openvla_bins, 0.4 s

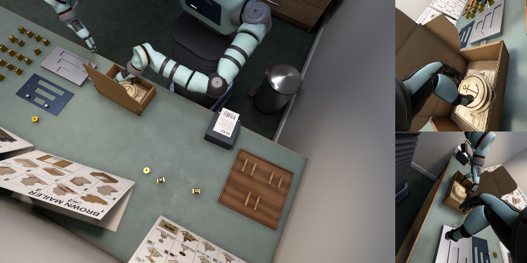R -458 -369 1053, -8 35 93, 65 72 -22, 62, tips 12 2 105, 17 77 106, 3 76 105. L -307 -199 1071, -9 35 93, 91 -34 22, 41, tips 13 -13 104, 17 -67 106, 4 -66 105. Base. Camera 1022, 8 -35 -93

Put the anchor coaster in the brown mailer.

128 128 128 128 128 128 195 128 128 128 128 128 128 128 128 128 128 126 125 126 136 154 124 128 134 128 128 125 128 128 126 128 128 128 128
